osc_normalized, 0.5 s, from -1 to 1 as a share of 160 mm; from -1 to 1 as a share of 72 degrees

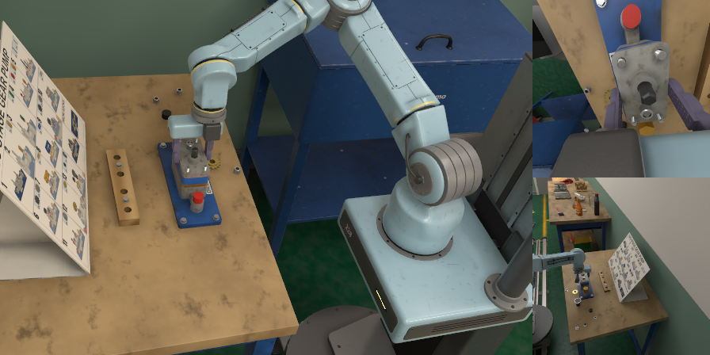R 478 -210 86, 0 17 -99, 100 0 0, 55. Camera 821 788 1071, -32 -65 -69, -94 28 17

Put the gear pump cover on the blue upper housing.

[0.000, 0.000, -0.005, 0.000, 0.000, 0.000, -0.94]
